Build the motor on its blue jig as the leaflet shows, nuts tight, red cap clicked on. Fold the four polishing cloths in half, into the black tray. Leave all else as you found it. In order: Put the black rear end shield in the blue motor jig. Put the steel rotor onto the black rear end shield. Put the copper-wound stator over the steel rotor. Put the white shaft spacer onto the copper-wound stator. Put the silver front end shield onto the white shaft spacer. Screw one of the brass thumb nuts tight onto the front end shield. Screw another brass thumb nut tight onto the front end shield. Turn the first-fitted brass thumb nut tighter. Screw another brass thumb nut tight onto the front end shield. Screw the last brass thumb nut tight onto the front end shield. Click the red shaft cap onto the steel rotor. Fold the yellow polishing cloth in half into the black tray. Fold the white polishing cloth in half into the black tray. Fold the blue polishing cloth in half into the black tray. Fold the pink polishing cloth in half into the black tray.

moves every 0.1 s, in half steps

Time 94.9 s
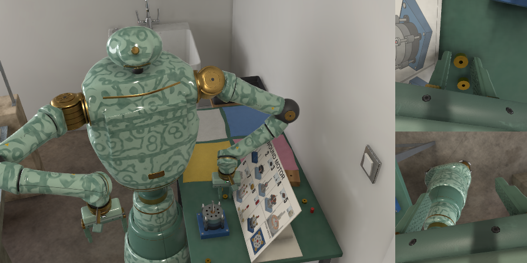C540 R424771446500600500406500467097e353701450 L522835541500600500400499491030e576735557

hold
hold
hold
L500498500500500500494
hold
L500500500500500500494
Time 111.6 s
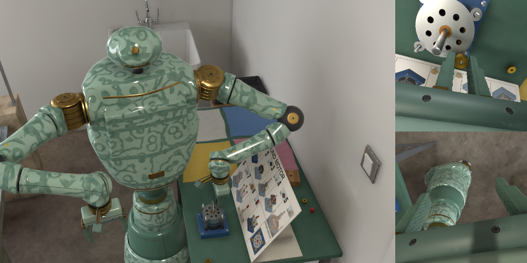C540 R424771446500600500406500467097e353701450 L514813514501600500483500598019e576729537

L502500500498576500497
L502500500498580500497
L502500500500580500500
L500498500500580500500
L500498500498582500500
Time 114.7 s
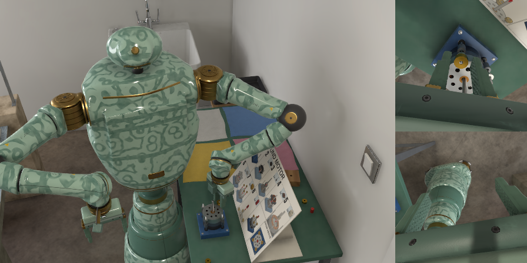C540 R424771446500600500406500467097e353701450 L514813514500600499565500424030e574717524

L500500500500380498500
L500500500500380500500
L500500500500380500500
L500500500500378500500
L498498502500380500500
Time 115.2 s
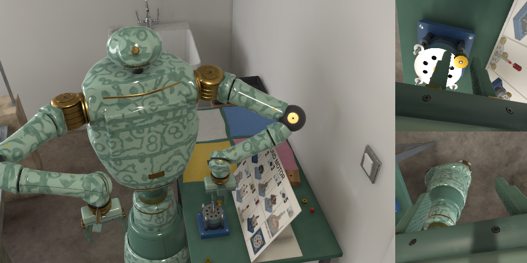C540 R424771446500600500406500467097e353701450 L515813514501600499597500525030e575724532

L498498502502378500500
L500500500502380500500
L500500498500380498500
L500500500500380498500
L500500502500380500500
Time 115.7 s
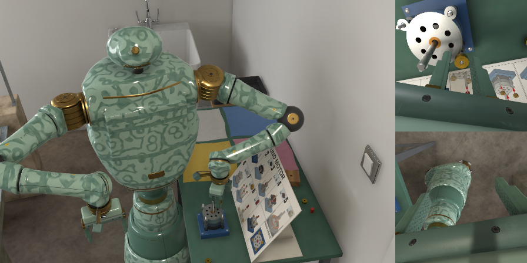C540 R424771446500600500406500467097e353701450 L515813514501600500519500598030e576729537

L500500502500402500500
L498498500502448500500
hold
L500500500500500500500
hold
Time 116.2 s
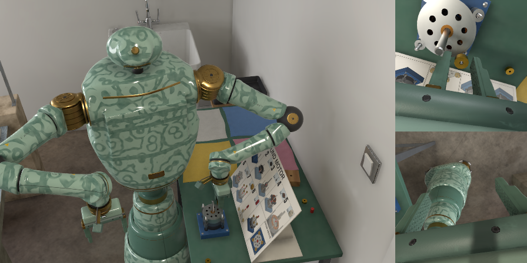C540 R424771446500600500406500467097e353701450 L514813514501600501474500596030e576730539

hold
hold
hold
L500498500500500500497
L500498500500500500497
L500500502500500500497
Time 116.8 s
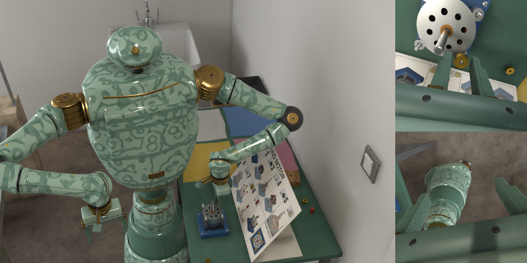C540 R424771446500600500406500467097e353700450 L515813514501600501474500597027e576730539

L500500502500500500497
L500500500500500500497
L500500500500500500497
L500500500500500500497
L500498500500500500497
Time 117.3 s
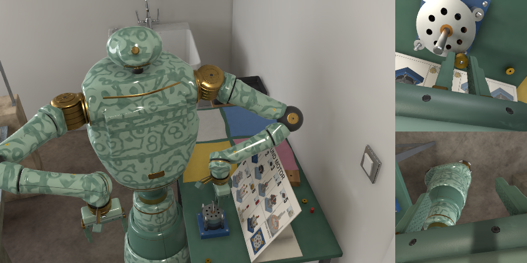C540 R424771446500600500406500467097e353701450 L515813514501600501474500597020e576730539

L500498500500500500497
hold
L500498500500500500497
L500498500500500500497
L500498500500500500497
L500498500500500500497
L500498500500500500497
L500498500500500500497
L500498500500500500497
L500498500500500500497
L500498500500504500497
L500498500498530500497
L500498500498562500497
L500498500500576500500
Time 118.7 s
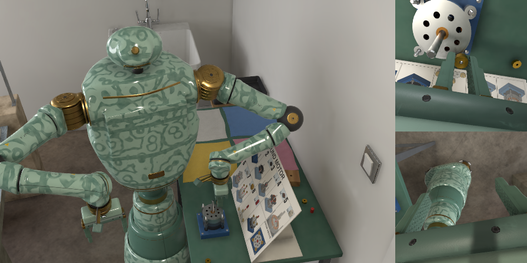C540 R424771446500600500406500467097e353700450 L515813514501600500497500600019e576730539

L500498500500580500500
L500498500498580500500
L500498500498580500500
L500498500500580500500
L500500500500580500500
